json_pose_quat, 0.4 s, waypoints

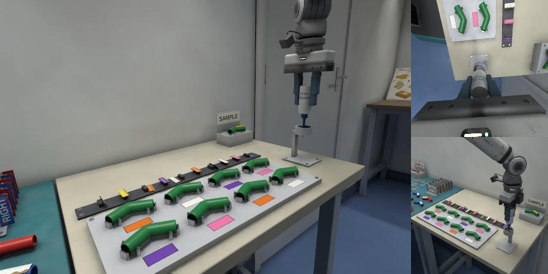R 563 -243 171, 0 0 -100, 97 24 0, 31. Camera 113 238 235, 89 -37 -25, -39 -92 -4
{"arm": {"position": [0.563, -0.243, 0.171], "rotation": [0.001, 0.618, 0.786, 0.001], "gripper": 0.031}}

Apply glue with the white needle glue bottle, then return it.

{"arm": {"position": [0.557, -0.181, 0.211], "gripper": 0.030}}
